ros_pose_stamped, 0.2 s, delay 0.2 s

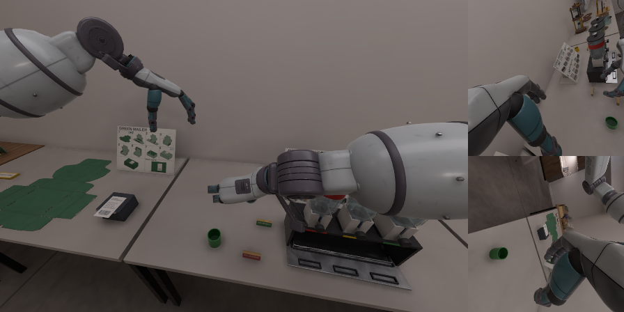R 518 172 302, 58 30 -76, -46 89 0, 74, tips 21 10 153, 30 105 154, 6 105 154. L 580 425 483, 0 1 -100, -84 54 0, 110, tips 21 7 153, 30 -123 155, 6 -123 155. Base. Camera 194 36 686, 76 32 -56, 39 -92 0
right_pose: {position: {x: 0.5184, y: 0.1719, z: 0.3020}, orientation: {x: -0.223, y: 0.911, z: 0.082, w: 0.337}}
right_gripper: {position: 0.0745}
right_thumb: {thumb_x: 0.0214, thumb_y: 0.0103, thumb_z: 0.1530}
right_index: {index_x: 0.0301, index_y: 0.1051, index_z: 0.1543}
right_middle: {middle_x: 0.0060, middle_y: 0.1052, middle_z: 0.1542}
left_pose: {position: {x: 0.5799, y: 0.4253, z: 0.4831}, orientation: {x: -0.482, y: 0.876, z: 0.004, w: 0.004}}
left_gripper: {position: 0.1095}
left_thumb: {thumb_x: 0.0213, thumb_y: 0.0072, thumb_z: 0.1533}
left_index: {index_x: 0.0299, index_y: -0.1227, index_z: 0.1547}
left_middle: {middle_x: 0.0055, middle_y: -0.1229, middle_z: 0.1545}
base: {forward: 0.0000, left: 0.0000, turn_left: 0.000}

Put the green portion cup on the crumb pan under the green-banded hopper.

right_pose: {position: {x: 0.5005, y: 0.2090, z: 0.2153}, orientation: {x: -0.277, y: 0.856, z: 0.134, w: 0.416}}
right_thumb: {thumb_x: 0.0214, thumb_y: 0.0109, thumb_z: 0.1529}
right_index: {index_x: 0.0298, index_y: 0.1046, index_z: 0.1543}
right_middle: {middle_x: 0.0060, middle_y: 0.1045, middle_z: 0.1542}
left_pose: {position: {x: 0.5809, y: 0.4242, z: 0.4839}, orientation: {x: -0.481, y: 0.876, z: 0.005, w: 0.004}}
left_gripper: {position: 0.1096}
left_thumb: {thumb_x: 0.0213, thumb_y: 0.0079, thumb_z: 0.1533}
left_index: {index_x: 0.0298, index_y: -0.1222, index_z: 0.1546}
left_middle: {middle_x: 0.0056, middle_y: -0.1223, middle_z: 0.1545}
base: {forward: 0.0001, left: -0.0001, turn_left: 0.000}
